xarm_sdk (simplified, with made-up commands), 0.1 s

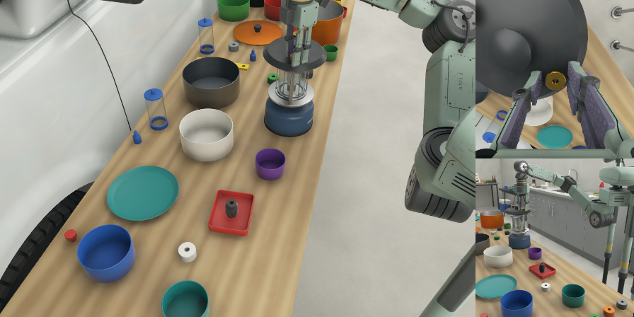R 708 -107 278, 0 0 -100, -98 21 0, 34. Base. Camera 108 636 847, 52 -47 -71, -67 -74 -1
arm.set_servo_cartesian([708.3, -107.0, 278.2, 179.9, 0.0, -101.9])
arm.set_gripper_position(238)
base.move(0.0, 0.0, 0.0)

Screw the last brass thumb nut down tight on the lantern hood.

arm.set_servo_cartesian([708.3, -107.0, 277.2, 179.9, 0.0, -72.4])
base.move(-0.1, -0.2, 0.0)
